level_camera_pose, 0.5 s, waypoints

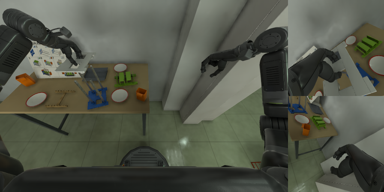R 336 335 398, 0 100 0, -57 0 82, 30, tips 15 24 124, 23 69 125, 7 69 125, -10 40 66, -21 39 60. L -369 311 471, -1 100 -1, 2 -1 -100, 34, tips 14 -21 124, 25 -70 125, 7 -71 125, -10 -43 56, -22 -41 51. Base. Head 0 52. Camera 629, 0 81 59, 100 0 0
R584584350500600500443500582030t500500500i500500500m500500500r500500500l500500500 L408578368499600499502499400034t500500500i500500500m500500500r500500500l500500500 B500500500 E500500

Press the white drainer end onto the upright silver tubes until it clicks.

R583584350500600500443500582031i499500500m500501500 L407578368500600499502499400019t502471491i498514497m499514495 B500488499 E500499
